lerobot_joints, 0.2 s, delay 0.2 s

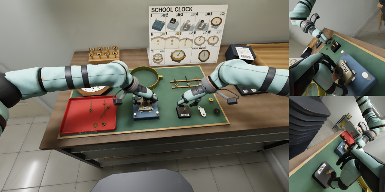R joints 60 80 -64 115 129 -58 -40, 407 -212 64, 0 1 -100, -1 100 1, 12, tips 14 22 91, 15 57 92, 5 36 62. L joints 81 38 -78 99 103 -52 -4, 440 -42 52, 0 0 -100, 0 100 0, 24, tips 13 -14 90, 14 -64 91, 5 -36 62. Torso joints 227. Base. Head -5 46. Camera 148 -8 521, 58 -6 -81, -8 -100 1
{"right_j1.pos": 59.6, "right_j2.pos": 79.8, "right_j3.pos": -64.0, "right_j4.pos": 115.3, "right_j5.pos": 128.7, "right_j6.pos": -58.4, "right_j7.pos": -39.7, "right_grip.pos": 15, "right_thumb_x.pos": 14.2, "right_thumb_y.pos": 21.6, "right_thumb_z.pos": 91.0, "right_index_x.pos": 14.6, "right_index_y.pos": 56.6, "right_index_z.pos": 92.0, "right_middle_x.pos": 4.8, "right_middle_y.pos": 36.3, "right_middle_z.pos": 62.4, "left_j1.pos": 81.3, "left_j2.pos": 38.2, "left_j3.pos": -78.2, "left_j4.pos": 98.6, "left_j5.pos": 103.4, "left_j6.pos": -52.4, "left_j7.pos": -4.0, "left_grip.pos": 29, "left_thumb_x.pos": 13.4, "left_thumb_y.pos": -14.0, "left_thumb_z.pos": 90.5, "left_index_x.pos": 13.8, "left_index_y.pos": -64.3, "left_index_z.pos": 91.3, "left_middle_x.pos": 4.9, "left_middle_y.pos": -36.5, "left_middle_z.pos": 62.5, "t1.pos": 226.8, "forward.pos": 0.0, "left.pos": 0.0, "turn_left.pos": 0.0, "pan.pos": -4.9, "tilt.pos": 45.9}

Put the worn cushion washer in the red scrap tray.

{"right_j1.pos": 59.6, "right_j2.pos": 79.8, "right_j3.pos": -64.0, "right_j4.pos": 115.3, "right_j5.pos": 128.7, "right_j6.pos": -58.4, "right_j7.pos": -39.7, "right_grip.pos": 15, "right_thumb_x.pos": 14.3, "right_thumb_y.pos": 21.5, "right_thumb_z.pos": 91.0, "right_index_x.pos": 14.6, "right_index_y.pos": 56.7, "right_index_z.pos": 92.0, "right_middle_x.pos": 4.8, "right_middle_y.pos": 36.3, "right_middle_z.pos": 62.6, "left_j1.pos": 81.3, "left_j2.pos": 38.1, "left_j3.pos": -78.3, "left_j4.pos": 98.5, "left_j5.pos": 103.2, "left_j6.pos": -52.3, "left_j7.pos": -3.9, "left_grip.pos": 20, "left_thumb_x.pos": 13.5, "left_thumb_y.pos": -19.0, "left_thumb_z.pos": 90.5, "left_index_x.pos": 13.8, "left_index_y.pos": -59.1, "left_index_z.pos": 91.3, "left_middle_x.pos": 5.0, "left_middle_y.pos": -36.5, "left_middle_z.pos": 61.9, "t1.pos": 226.8, "forward.pos": 0.0, "left.pos": 0.1, "turn_left.pos": 0.0, "pan.pos": -4.9, "tilt.pos": 45.9}
